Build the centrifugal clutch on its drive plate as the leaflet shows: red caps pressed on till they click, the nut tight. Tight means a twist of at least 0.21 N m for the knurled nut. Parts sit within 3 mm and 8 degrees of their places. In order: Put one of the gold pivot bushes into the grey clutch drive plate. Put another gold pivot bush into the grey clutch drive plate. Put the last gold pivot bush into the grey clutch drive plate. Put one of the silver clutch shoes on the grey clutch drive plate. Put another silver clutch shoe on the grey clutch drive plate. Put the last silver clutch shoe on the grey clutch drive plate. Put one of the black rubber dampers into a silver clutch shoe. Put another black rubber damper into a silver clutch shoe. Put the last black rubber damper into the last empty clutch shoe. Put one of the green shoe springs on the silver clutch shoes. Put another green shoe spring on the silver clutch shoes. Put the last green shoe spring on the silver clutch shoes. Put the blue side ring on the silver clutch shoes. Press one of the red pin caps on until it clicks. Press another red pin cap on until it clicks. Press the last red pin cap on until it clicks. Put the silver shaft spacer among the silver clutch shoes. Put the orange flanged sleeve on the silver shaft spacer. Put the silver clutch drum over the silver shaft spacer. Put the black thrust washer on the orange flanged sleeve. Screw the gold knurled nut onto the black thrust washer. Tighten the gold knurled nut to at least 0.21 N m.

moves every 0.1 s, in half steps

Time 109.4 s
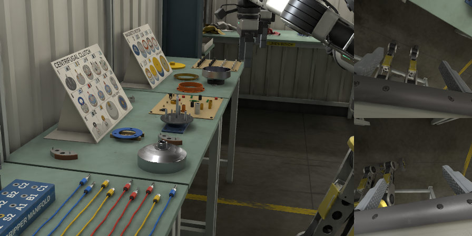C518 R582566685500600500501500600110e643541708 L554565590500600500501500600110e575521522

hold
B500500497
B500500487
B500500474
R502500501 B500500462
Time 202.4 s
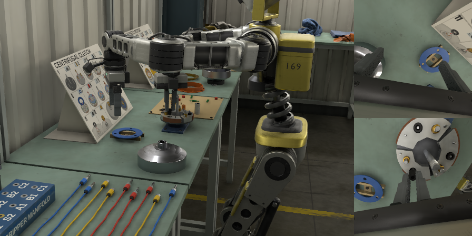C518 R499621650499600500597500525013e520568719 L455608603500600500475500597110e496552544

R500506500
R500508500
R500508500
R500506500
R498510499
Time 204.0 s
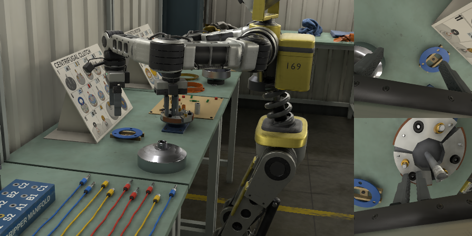C518 R499626650500600500597500525013e520571719 L456608603500600500475500597110e496552544

R500478500
R500466500
R500464500
R500482500
hold
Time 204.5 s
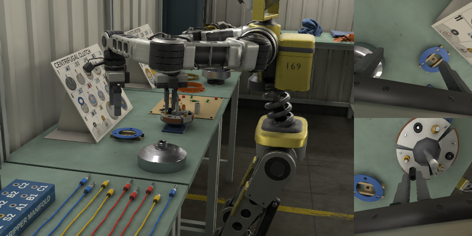C518 R499620650499600500597501525013e520568719 L455608603500600500475500597110e496552544

hold
R500504500
R500508500
R500510500
R500508500
R500508500
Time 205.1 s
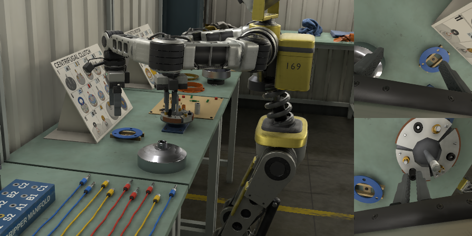C518 R499622650499600500597500525013e520569719 L455608603500600500475500597110e496552544

R500508500
R500508500
R500506500
R500508500
R500510500
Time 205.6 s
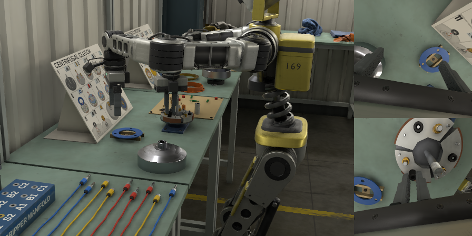C518 R499624650499600500597501525013e520570719 L455608603500600500475500597110e496552544

R500514500
R500514500
R500510500
R500506500
R500506500
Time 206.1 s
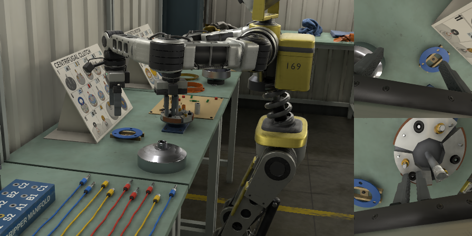C518 R499626650499600500597501525013e520571719 L456608603500600500475500597110e496552544

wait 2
R500492500
R500478500
R500466500
R500468500
R500482500
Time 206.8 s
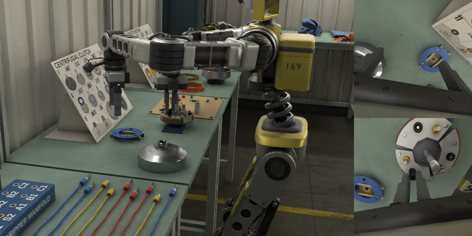C518 R499621650499600500597501525013e520568719 L456608603500600500474500597110e496552544

hold
R500500500
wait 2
R500504500
R500508500
R500510500
